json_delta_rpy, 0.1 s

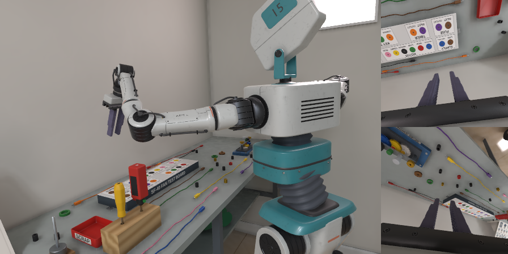R 538 -206 1073, 36 61 -71, -86 51 0, 30. L 492 554 1137, 31 20 -93, -47 88 3, 30. Base. Camera -620 779 1324, 87 -47 -17, -48 -88 -6

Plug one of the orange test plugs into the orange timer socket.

{"left": {"position": {"x": -5.9, "y": 11.9, "z": -9.9}, "rotation": {"roll": 0.7, "pitch": 2.3, "yaw": 6.9}}}
